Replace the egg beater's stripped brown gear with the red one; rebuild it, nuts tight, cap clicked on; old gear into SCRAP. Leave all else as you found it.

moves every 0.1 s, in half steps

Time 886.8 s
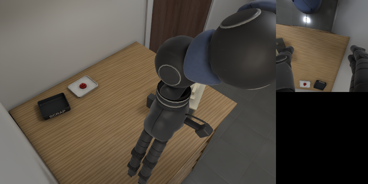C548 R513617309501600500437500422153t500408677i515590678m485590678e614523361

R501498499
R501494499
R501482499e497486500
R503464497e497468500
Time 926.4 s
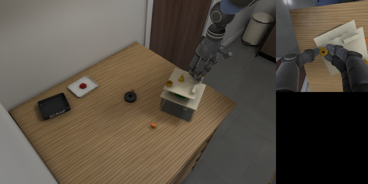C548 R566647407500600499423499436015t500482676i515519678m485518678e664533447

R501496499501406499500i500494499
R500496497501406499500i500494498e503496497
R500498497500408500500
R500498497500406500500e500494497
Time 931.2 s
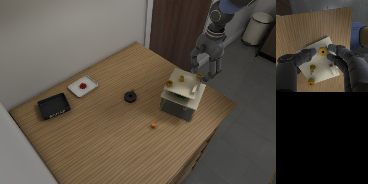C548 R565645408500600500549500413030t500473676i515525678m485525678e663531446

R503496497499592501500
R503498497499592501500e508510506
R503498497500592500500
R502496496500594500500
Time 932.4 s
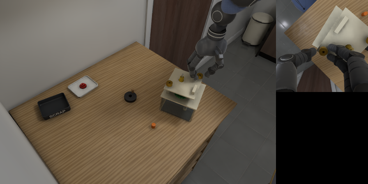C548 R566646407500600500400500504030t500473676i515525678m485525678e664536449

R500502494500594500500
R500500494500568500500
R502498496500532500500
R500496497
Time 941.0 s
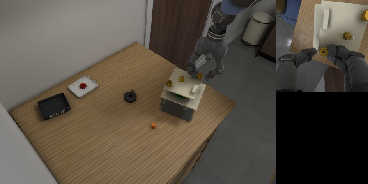C548 R566647406500600499410500543030t500473677i515526678m485525678e664536449

R500498497500498500500
R500498497500494500500t500505500i500494500m500495500
R500496497500492500500t500505500i500494500m500495500
R500496497500490500500t500505500i500499499m500495500
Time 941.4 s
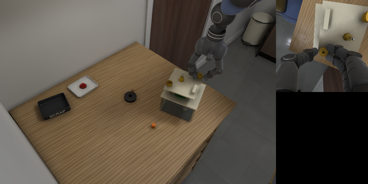C548 R566647406500600499408500540019t500479677i515520679m485521678e664537449

R501498499501484501500t500505500m500499500
R501498499501470501500t500501499i500496498m500499499
R501498499501442499500t500504498i500493498m500496498e503498500
R500498500501418499500t500507497i500490498m500493498
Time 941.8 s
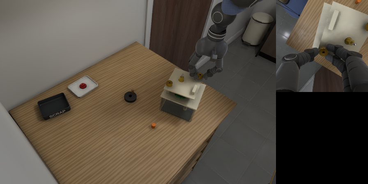C548 R566647407500600500401500515017t500481677i515520678m485519678e664536449

R500496497501408499500t500508497m500493498e504496499
R501496499500406500500
R501496499500408500500e504498499
R500498497501406499500i500492497
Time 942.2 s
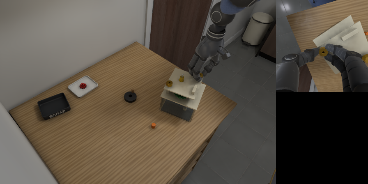C548 R566647407500600499415500447015t500481676i515519679m485518678e664535449

R500496497503406500500e500496497
R499496499500408500500
R500498497500408500500e503496497
R500498497501408499500
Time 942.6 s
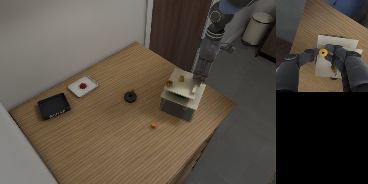C548 R565647408500600499470499405015t500481676i515518678m485518678e664533448

R500496497503408500500
R500496497501406501500e503498497
R500498497500406500500
R499498496501406499500e499496499
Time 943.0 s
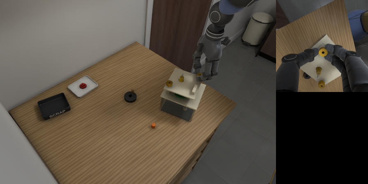C548 R565647408500600500539500408015t500481676i515518678m485518678e663532447

R499496496501404499500
R500496494503404500500e502494496
R502498496501404501500
R502496496500402500500e504496496
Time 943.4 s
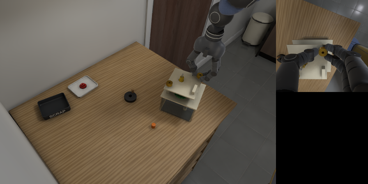C548 R565647407500600500591500458015t500480677i515517678m485517678e663530446

R502498496500402500500
R500498494503404500500e503494497
R500498494503404500500
R500498494501402499500e501496499
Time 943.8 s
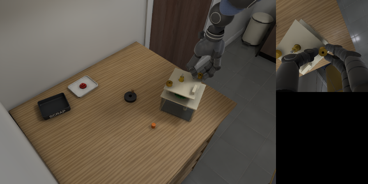C548 R565647407500600501598500520015t500480676i515517678m485517678e662528444

R502498496500404500500
R502496496500408500500e509496497
R502496496500408500500
R502498496500406500500t500510496i500494498m500497498e506496497
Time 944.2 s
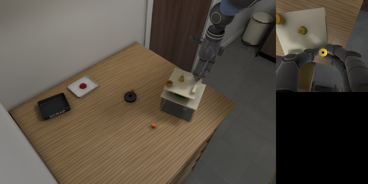C548 R565646406500600500552500585015t500480676i515517678m485517678e663527444

R503498494500408500500
R504496496503408500500
R503498497503408500500e506498497
R503496497500432500500
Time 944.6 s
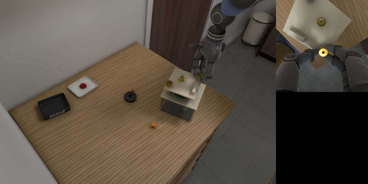C548 R565647406500600500485500599014t500481676i515518678m485518677e663525442

R502492496500468500500
hold
R500496497
hold
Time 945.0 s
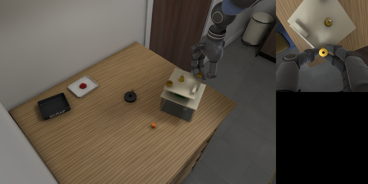C548 R566646406499600500471500596015t500482676i515518678m485518677e664525442

hold
R500484497
R499472496500502500500t500507497m500495499
R492466483500514500500
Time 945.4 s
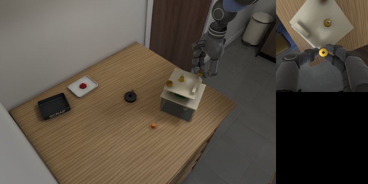C548 R565643406499600500473500596015t500482676i515518678m485518677e665524441

R483468470500530500500
R469476452500550500500e457504504
R457484436500566500500e438510507
R454492433499572499500e432500498
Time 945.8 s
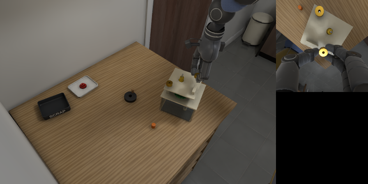C548 R559638397499600500506500600015t500481676i515518678m485518678e656523441

R458496435499576499500t500507498e437496491
R461500438499578501500e441496490
R464504441500578503500e442500491
R462508442499582501500m500496499e438504492
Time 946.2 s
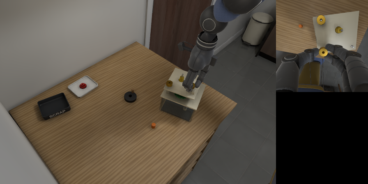C548 R550639384500600501560499580015t500481676i515518678m485518678e640520437

R462514445499582501500e437510494
R463518447499582501500e438514492
R469524450499582501500e439518494
R470530451499582501500e438522495
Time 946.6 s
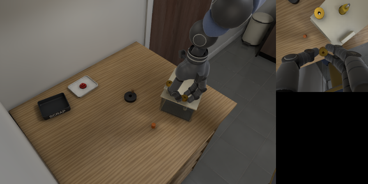C548 R541644371500600501598500521015t500481676i515518678m485518678e625522434

R470538454499584501500e435528498
R473546457499584501500e438536501
R476550462499584501500e441540501
R480558467500586500500e440546504
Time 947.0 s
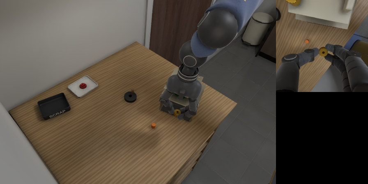C548 R535655363500600500591500459015t500481676i515518678m485518678e610528433

R482566473500586500500e442554508
R485578475499588501500e444564511
R491588481499590501500e449572515
R493584487499576501500e456570514
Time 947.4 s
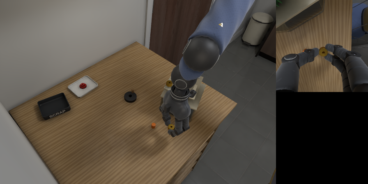C548 R533674358501600500547499412015t500481676i515518678m485518678e597541434

R496566493501552501500
R502544496501530501500
R502528496
R500514497
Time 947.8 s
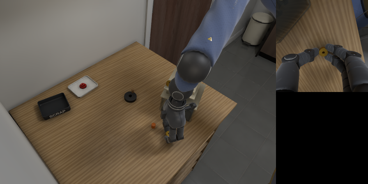C548 R532683358500600500529500404015t500481676i515518678m485518678e591550435

R500504497500500500500
hold
hold
Rt500504499i500497499m500498499
Rt500499500i500499500m500499500
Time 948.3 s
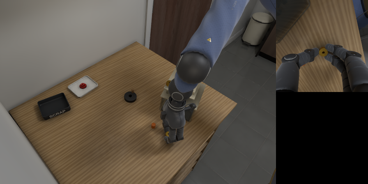C548 R532684358500600500529500404015t500481676i515518678m485518678e591551436

Rt500498500i500502500m500502500
Rt500497500i500503500m500503500
Rt500497500i500504500m500505500
Rt500495500i500506500m500506500
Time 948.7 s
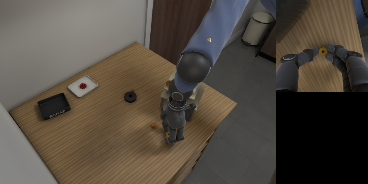C548 R532684358500600500529500404021t500478677i515521678m485521678e591551436

hold
Ri500503500
Rt500498500
hold
R500492497
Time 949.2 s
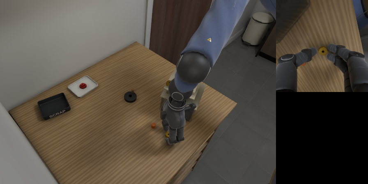C548 R532684358500600500529500404030t500473677i515526679m485526678e591551436

R500478497
R501456499500514500500
R503432500500536500500e534462501
R501414504500560500500e542454501
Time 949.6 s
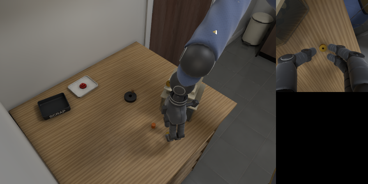C548 R532677358500600500521500402030t500473677i515526679m485526678e595545435

R500408508500580500500e545460504
R501410516499590499500e548468507
R501418524499590499500e549472509
R501426530500590500500e548478510
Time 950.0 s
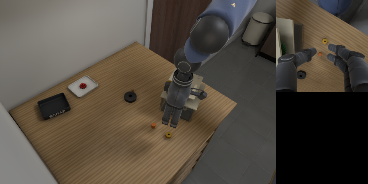C548 R532656362500600499455499411030t500473677i515526679m485526678e606537436

R500432538500592500500e548486513
R500442547499590499500e548492516
R501450557499592499500e550496519
R502462567501590499500e554478507
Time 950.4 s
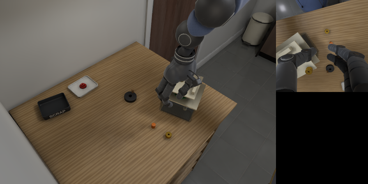C548 R533643373500600499408499462030t500473677i515526679m485526678e617534439

R502470575501590499500e563448488
R500478576500584500500e558460492
R502490575501570501500e545496513
R501504559501550501500e525518521
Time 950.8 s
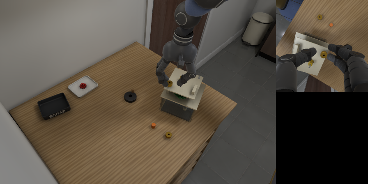C548 R533639390500600499402500522030t500473677i515526679m485526678e628527439

R500514533500528500500e511518514
R500514508501510499500e498514507
R500504497503502500500e497508503
hold
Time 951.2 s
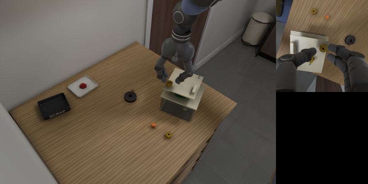C548 R533641395500600499406500535030t500473677i515526679m485526678e630529441

hold
R500498497500500500500
R500506497
R500516497
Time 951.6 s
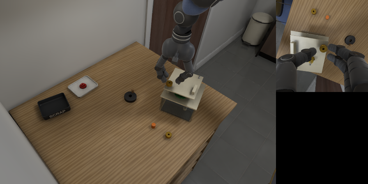C548 R533642395500600499406500535030t500473677i515526679m485526678e630530441

R499520496
R499520496
R502514496
hold
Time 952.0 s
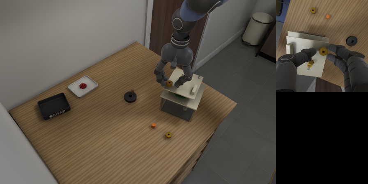C548 R533647395500600499406500535030t500473677i515526679m485526678e628532442

hold
hold
Rt500505500i500494500m500495500
hold
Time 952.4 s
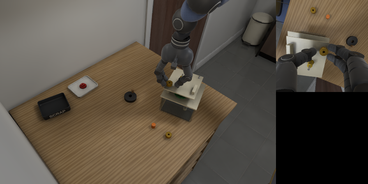C548 R533647395500600499406500535026t500475677i515523679m485524678e628532442

Rt500505500i500494500
R500498497t500505500i500494499m500495500
Rt500505500i500499499m500495500
Rt500505500m500500499
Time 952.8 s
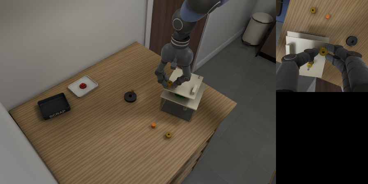C548 R533647395500600499406500535017t500481677i515521678m485520678e628532442

Rt500501500i500498500m500499500
Rt500504498i500493498m500495498
Rt500509496i500489497m500490497
Rt500513494i500487495m500488496
R500498497500478500500t500510496i500489496m500491497
R501496499500440500500e503490494
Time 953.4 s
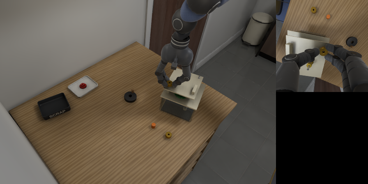C548 R533647395500600499404500528014t500482676i515519678m485518678e628533442

R501496499501414499500t500511496m500491497
R501496499503404500500t500512495i500488496m500490497e502486493
R500496500500402500500
R501496499500404500500e503488492
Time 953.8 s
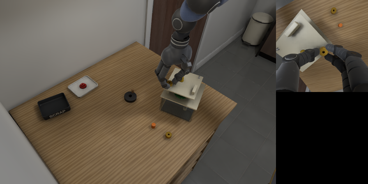C548 R533647395500600499408500461014t500482676i515519678m485518678e628529440

R501498499500404500500
R500496497501404499500e500484489
R500496497501404499500
R500496497501404501500e500484489
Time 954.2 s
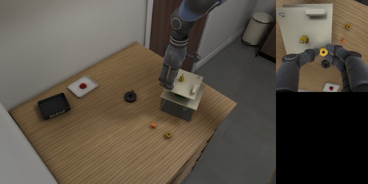C548 R532647396501600500457500410014t500482676i515519678m485518678e628525437

R500498497501404501500
R502496496501404499500e496484487
R500498494501404499500
R500498494500404500500e499484487
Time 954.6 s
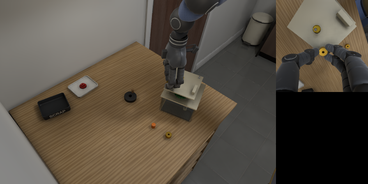C548 R532647396500600500528500404014t500481676i515518678m485517678e628521435

R502498496500404500500
R502496496503404500500
R502496496503404500500e498484486
R500498494500406500500
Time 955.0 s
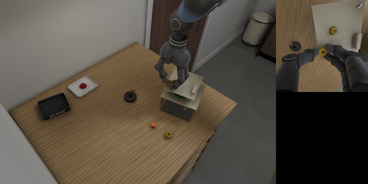C548 R531647395500600500585500447014t500481676i515517678m485517678e627517431

R500496494500404500500e499482484
R503496494500404500500
R503496494503404500500e499482484
R503498494503404500500
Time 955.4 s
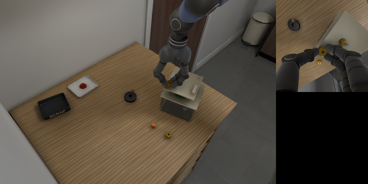C548 R531647395500600500599500517014t500481676i515517678m485517678e627513427

R503496494500404500500i500491497m500493497e501482483
R503496494500406500500
R503496494500404500500
R503496494500404500500e501484483
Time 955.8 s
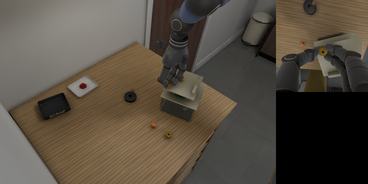C548 R531646394500600500562500578014t500481676i515518678m485517677e627509424

R504498496500404500500
R504496496501404501500
R504496496501404501500e502482482
R504496496501404499500
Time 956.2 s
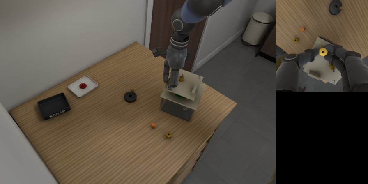C548 R532647394499600500494500600014t500482676i515518678m485517677e628505419

R504496496501430499500
R502496496500468500500
Ri500489496m500491497
hold
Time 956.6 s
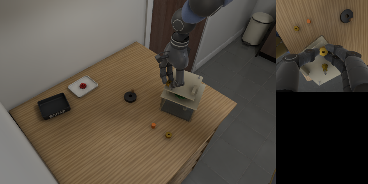C548 R532646394500600500463500593014t500482676i515519678m485518678e627503417

hold
R502496496500502500500t500506498i500495498m500496499
R500496497500506500500t500499500i500501500m500501500e501516516
R500496497500514500500t500498500i500502500m500502500e502528531
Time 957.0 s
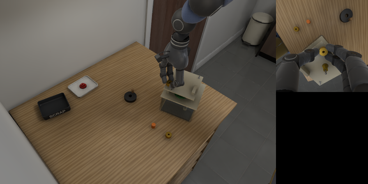C548 R532646394499600500466500594016t500481676i515520678m485519678e628504418

R500498497500520500500t500497500i500503500m500502500e503538541
R500498497500542500500t500496500i500503500m500503500e501550551
R499494499500572500500t500494500i500505500m500506500
R497494497500592500500i500505499m500505500
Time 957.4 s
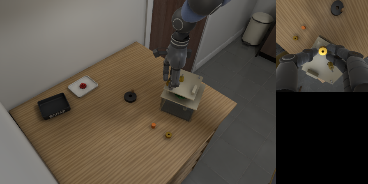C548 R532646395499600500506500600026t500476676i515524679m485524678e629512427

R497494494500598500500i500503499m500503500
R497494497500598500500t500498500i500501500e498522518
R497494500500598500500
R500496500499598499500e497520517
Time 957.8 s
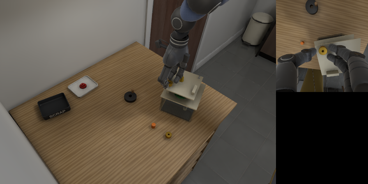C548 R532645395500600500572500569030t500473676i515526678m485525678e628516430

R500498500500598500500
R499498499500598500500e499520517
R499498499500598500500
R499496499500598500500e499520517
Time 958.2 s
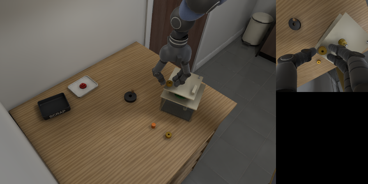C548 R531645395500600500600500502030t500473676i515526678m485525678e628520434

R500498500500596500500
R501498499500596500500e501520516
R503498500500596500500
R503496500500596500500e504520516
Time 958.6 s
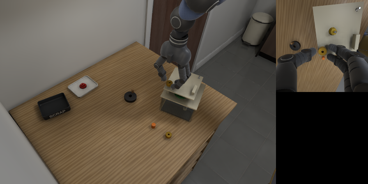C548 R532645396500600500576500435030t500473676i515526678m485525678e628524437

R501498499500594500500
R503498497500590500500e503502503
R503498497500590500500
R503496497500592500500e503510509
